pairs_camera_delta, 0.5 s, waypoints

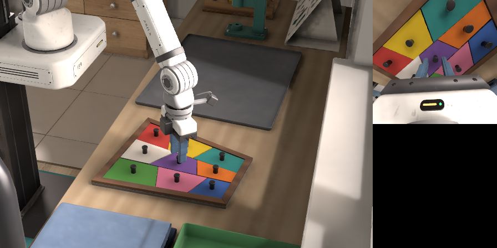R -20 75 1566, -1 83 56, 45 51 -74, 34. Base. Camera 984, 1 -83 -56

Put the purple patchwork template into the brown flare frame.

position x=-56 y=-104 z=+1 rotation rx=-0.1 ry=+0.0 rz=-0.1 | base forward=+0 left=+0 turn_left=+0.0
